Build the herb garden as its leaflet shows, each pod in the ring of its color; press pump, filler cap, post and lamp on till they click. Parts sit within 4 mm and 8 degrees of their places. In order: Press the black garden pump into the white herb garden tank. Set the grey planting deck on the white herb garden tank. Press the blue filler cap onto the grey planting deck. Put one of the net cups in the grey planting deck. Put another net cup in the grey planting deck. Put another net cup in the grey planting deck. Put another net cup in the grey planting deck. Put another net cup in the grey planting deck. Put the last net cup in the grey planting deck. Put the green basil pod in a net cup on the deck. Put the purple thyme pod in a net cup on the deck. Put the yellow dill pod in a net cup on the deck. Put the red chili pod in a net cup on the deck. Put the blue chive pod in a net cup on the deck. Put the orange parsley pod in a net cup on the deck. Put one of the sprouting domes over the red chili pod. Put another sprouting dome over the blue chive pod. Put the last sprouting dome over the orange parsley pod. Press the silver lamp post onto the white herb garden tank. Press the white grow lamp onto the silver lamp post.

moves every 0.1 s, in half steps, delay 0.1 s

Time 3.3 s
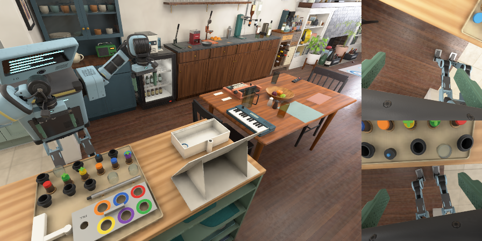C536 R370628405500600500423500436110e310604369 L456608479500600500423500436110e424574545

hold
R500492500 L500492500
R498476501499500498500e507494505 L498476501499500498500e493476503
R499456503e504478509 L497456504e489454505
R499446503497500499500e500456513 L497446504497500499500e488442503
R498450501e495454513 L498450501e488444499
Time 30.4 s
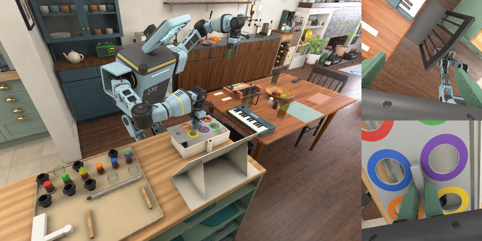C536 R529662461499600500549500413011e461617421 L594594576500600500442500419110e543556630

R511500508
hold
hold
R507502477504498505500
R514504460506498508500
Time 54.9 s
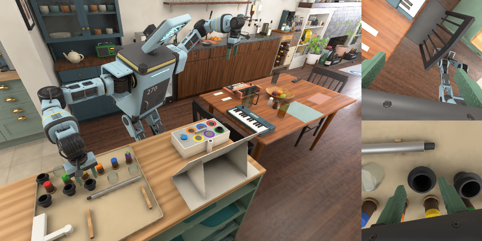C536 R403673372500600500423500436051e356602432 L594594575500600500442500419110e543556630

hold
R500500500
hold
R500500500500500500460
R500500500500500500460
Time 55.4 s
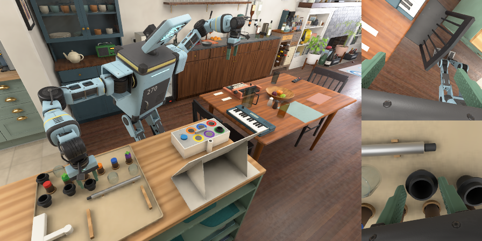C536 R403677373500600500423500436051e356603431 L594594576500600500442500419110e543556630

R500500500500500500460
R500500500500500500462
R500494500
R503466501
R510436506
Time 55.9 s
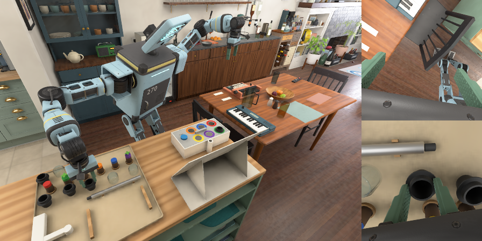C536 R403676373500600500423500436037e356602431 L594594575500600500442500419110e543556630

R532432525e495502504
R558442543500498500500
R577456554
R586470558
R588476562502498499500
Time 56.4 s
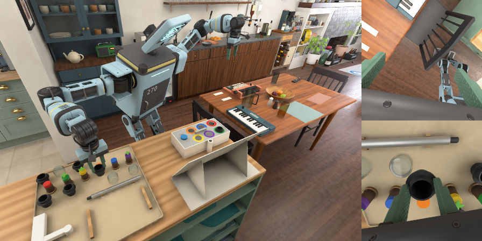C536 R417661382500600499424499435037e356602432 L594594576500600500442500419110e543556630

R589478564
R590480563
R590482563502498499500
R590486563
R589490561
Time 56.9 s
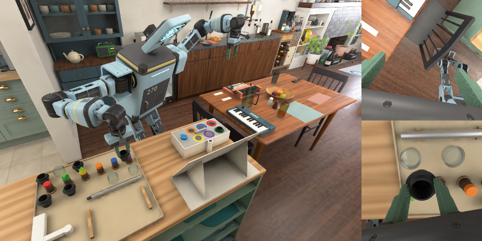C536 R441655399500600500425500434037e365604423 L594594576500600500442500419110e543556630

R590492563500498500500
R589492564e580512459
R590492563
R590492563
R590494563502498499500
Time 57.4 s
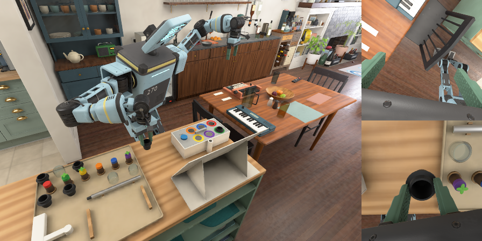C536 R466653417500600499425499433037e386608412 L594594575500600500442500419110e543556630

R590492563
R591492565
R589494564500498500500e608500494
R590496563e610496502
R591496565
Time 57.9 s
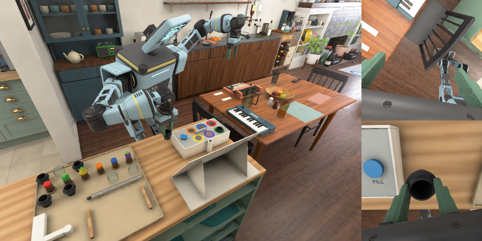C536 R490651434500600500426499432037e416610407 L594594575500600500442500419110e543556630

R589500564
R590500563501498497500
R590500563
R589500564500498500500
R589500564500498500500e596490547
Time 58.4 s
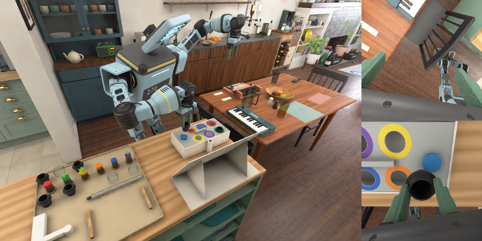C536 R515650452500600500427500432037e446611413 L594594575500600500442500419110e543556630

R591500565499498498500
R592500562
R590500563
R590500563501498497500
R588502562
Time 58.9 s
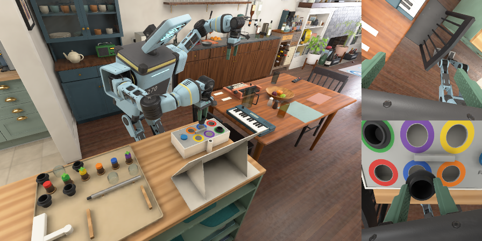C536 R539650469500600500428500431037e471609429 L594594575500600500442500419110e543556630

R574514553500498500500
R558522541e544498559
R532518520
hold
hold
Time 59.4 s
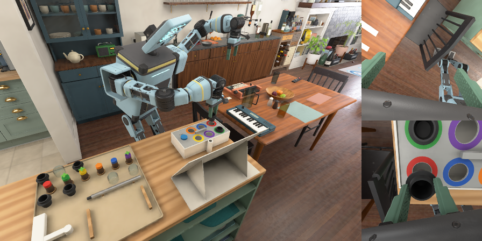C536 R554654480499600500429499430037e486608446 L594594576500600500442500419110e543556630

hold
R501520497
R501540497
R501548497
R499546498
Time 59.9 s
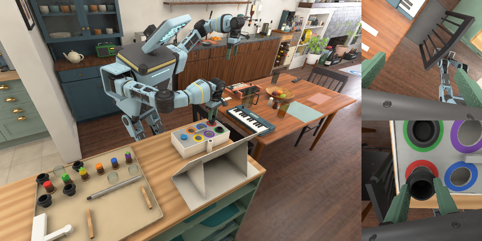C536 R554659479500600500429500430037e485611445 L594594576500600500442500419110e543556630

R500540500
R500532500
R500518500
hold
hold
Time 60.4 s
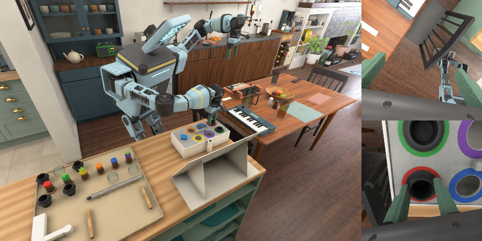C536 R554667479500600500429500430037e485616445 L594594576500600500442500419110e543556630

R500502500500500500515
hold
hold
hold
R500492500
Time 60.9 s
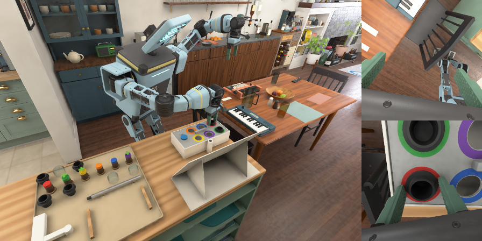C536 R554668479500600500429500430052e485616446 L594594575500600500442500419110e543556630

R500476500
R482466491
R450468475e464484449
R423476460e443490428
R408488451500502500500e429500421
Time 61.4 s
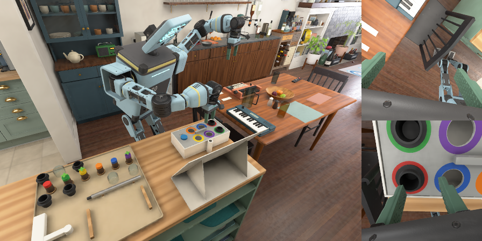C536 R547661476500600500429500430052e481613440 L594594576500600500442500419110e543556630

R405498450e421508425
R403502451501502502500e418508431
R403500451e414506437
R401500450e410504443
R402502449501502502500e407502449
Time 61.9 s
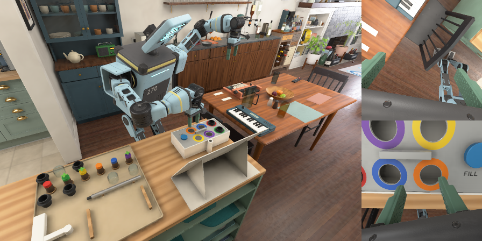C536 R521660462501600500428500431052e460614421 L594594576499600500442500419110e543556630

R403500451
R403500451
R403500451
R401502450500502500500
R402502449
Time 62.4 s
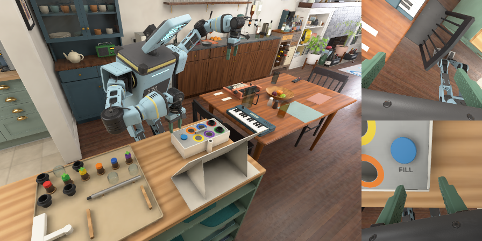C536 R495660449501600500427501431052e432615409 L594594576500600500442500419110e543556630

R405502450499502503500
R403504451
R404504453
R403504451500502500500
R402504449
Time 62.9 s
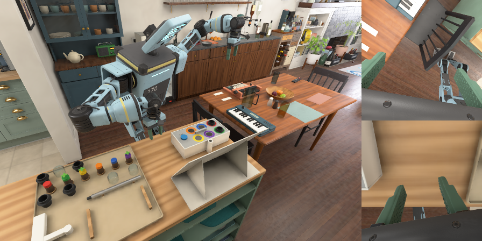C536 R469661436500600500426500433052e399613409 L594594575500600500442500419110e543556630

R405504450
R406504452
R402504454501502502500
R402504458e402474567
R399504460498502501500
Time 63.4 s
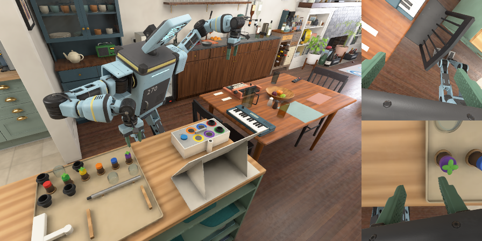C536 R442662422500600500425500434052e367605422 L594594575500600500442500419110e543556630

R399504462498502501500
R398504463
R400502464500502500500
R399504465e452486574
R398504463e460492568
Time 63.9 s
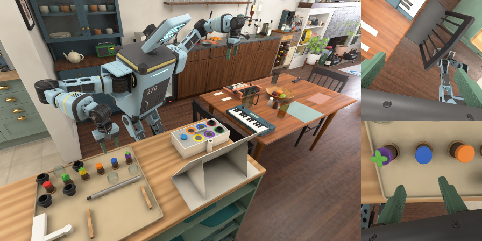C536 R415663412501600500424500435052e347598443 L594594576500600500442500419110e543556630

R398504463e468492562
R399504465498502501500e477492553
R399504465e483494544
R406504466501502502500e487496533
R416510469e490500525
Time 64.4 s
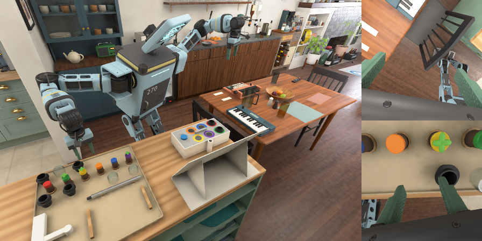C536 R387664402500600500424500436052e338596460 L594594576500600500442500419110e543556630

R443510479
R475504490498500501500
hold
hold
hold
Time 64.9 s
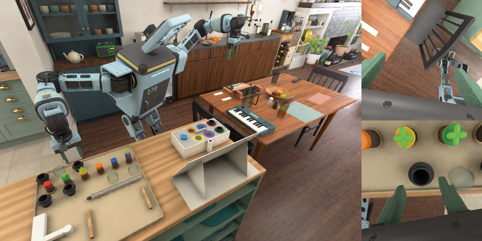C536 R377666399500600500423500436052e337596463 L594594576500600500442500419110e543556630

hold
R502522499
R503544501
R500552500
R500548500
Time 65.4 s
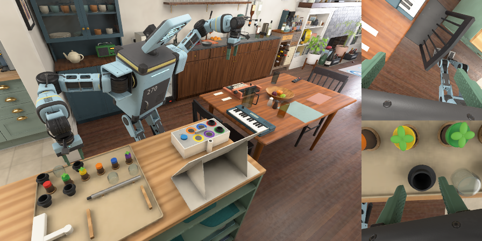C536 R377672399500600500423500436052e337597462 L594594576500600500442500419110e543556630

R500530500
R500510500
hold
hold
R500500500500500500460
R500500500500500500460
